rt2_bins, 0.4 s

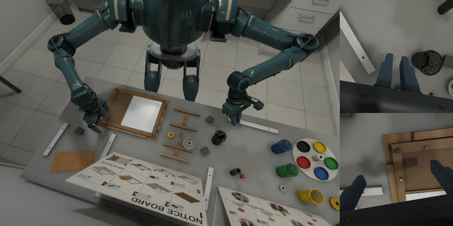R 463 -282 57, 0 0 -100, -100 2 0, 110. L 414 334 123, 32 27 -91, 64 -77 -1, 14. Base. Camera 742 79 775, -45 -5 -89, -14 99 1

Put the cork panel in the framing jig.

0 128 128 128 128 128 128 0 128 128 128 128 128 128 224 138 94 136
